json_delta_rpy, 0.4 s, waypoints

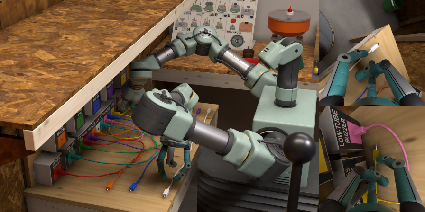R 633 -226 26, 40 -42 -81, -56 59 -58, 29, tips 0 28 102, 16 10 146, -17 10 146. L 323 242 43, 1 59 -81, 1 81 59, 29, tips 0 -28 102, 17 -10 146, -17 -10 146. Base. Camera -33 1433 846, 28 -86 -42, -95 -30 -1

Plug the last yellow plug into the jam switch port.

{"right": {"position": {"x": -2.3, "y": -1.1, "z": -10.2}, "rotation": {"roll": 0.0, "pitch": -0.1, "yaw": 0.0}, "thumb": {"thumb_x": 0.0, "thumb_y": -0.1, "thumb_z": -0.5}, "index": {"index_x": 0.3, "index_y": 0.1, "index_z": -0.5}, "middle": {"middle_x": 0.2, "middle_y": -0.2, "middle_z": 0.4}}, "left": {"position": {"x": -0.2, "y": 0.1, "z": 0.1}, "rotation": {"roll": 0.1, "pitch": 0.0, "yaw": 0.0}, "grip": 0.21, "thumb": {"thumb_x": 0.0, "thumb_y": 0.1, "thumb_z": 0.1}, "index": {"index_x": -0.1, "index_y": 0.0, "index_z": 0.0}, "middle": {"middle_x": 0.1, "middle_y": 0.0, "middle_z": 0.0}}, "base": {"forward": 0.1, "left": 0.0, "turn_left": 0.0}}
